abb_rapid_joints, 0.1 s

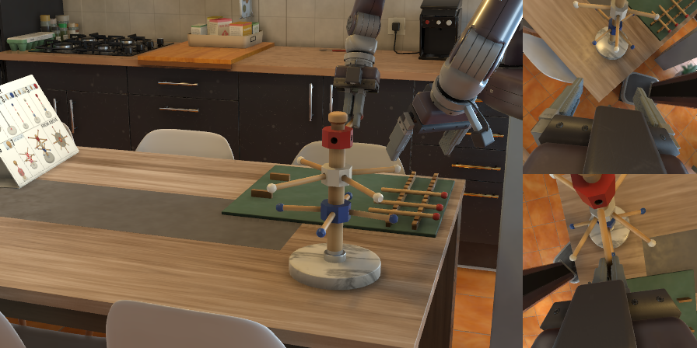R joints 25 40 -4 131 -108 -26 31, 402 -249 1047, 24 34 -91, 82 -57 0, 11. L joints 19 18 45 79 -135 -58 45, 453 180 1099, 5 -62 -79, -100 -8 0, 94. Torso joints 851. Base. Camera 1072 1366 1445, -26 -92 -29, -96 27 -1
T_ROB_R: MoveAbsJ [25.5,39.6,-4.2,131.4,-108.3,-25.9,30.7], vmax, fine, tool0;
T_ROB_R: g_MoveTo 10.7;
T_ROB_L: MoveAbsJ [18.7,17.9,45.1,78.8,-135.0,-58.2,44.6], vmax, fine, tool0;
T_ROB_L: g_MoveTo 94.0;
Set_torso [851.3];
Set_base [0.0,0.0,0.0];

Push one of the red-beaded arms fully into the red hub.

T_ROB_R: MoveAbsJ [25.1,38.9,-4.6,131.6,-109.7,-26.1,32.6], vmax, fine, tool0;
T_ROB_R: g_MoveTo 0.0;
T_ROB_L: MoveAbsJ [18.7,17.4,44.9,78.9,-135.3,-58.7,45.2], vmax, fine, tool0;
Set_torso [846.4];
